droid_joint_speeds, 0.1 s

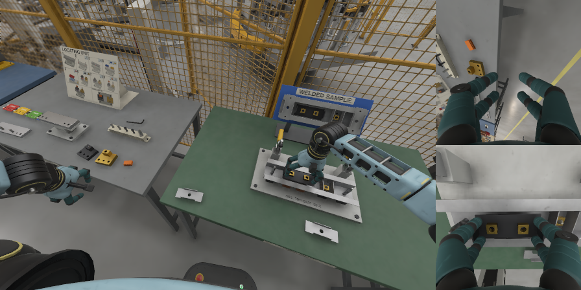R joints 55 46 -69 86 -113 84 -43, 506 -254 922, 0 0 -100, -18 -98 0, 83, tips 19 -50 132, 19 49 132, -19 49 132, -19 -49 132. L joints 27 120 -67 134 -128 43 -134, 302 501 990, 27 30 -92, -96 4 -27, 32, tips 19 24 131, 19 -24 131, -19 -24 131, -19 24 131. Torso joints 810. Base. Camera 129 12 1505, 62 10 -78, 15 -99 0

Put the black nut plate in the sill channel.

[-0.06, -0.05, -0.03, -0.13, -0.04, -0.09, 0.03, 0.00, 0.000, 0.000, 0.000, 0.000, 0.000, -0.010, 0.000, 0.000, -0.010, 0.000, 0.000, 0.000, 0.00, 0.00, 0.00, 0.00, 0.00, 0.00, 0.00, 0.71, 0.000, 0.000, 0.000, 0.000, 0.000, 0.000, 0.000, 0.000, 0.000, 0.000, 0.000, 0.000, 0.000, 0.000, 0.000, 0.00]
